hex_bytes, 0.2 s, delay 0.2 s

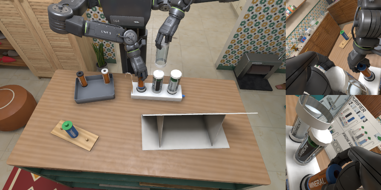R 2 628 589, -1 100 0, 52 0 -86, 32, tips 12 14 104, 21 58 105, 5 58 105, -8 34 51, -17 33 47. L 97 446 619, -1 100 0, 62 1 79, 49, tips 13 -7 105, 20 -68 105, 5 -69 105, -9 -36 47, -18 -35 42. Base. Camera 775, 1 80 59, 100 -2 0

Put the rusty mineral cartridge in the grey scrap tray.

66E66A6B67F87FE7B7CC280B8497D97FA7DD7F97F97D87EE8017FF7F17FF8077F47FC80480180080080092F800800800800800800800800800800800800800800800800800800
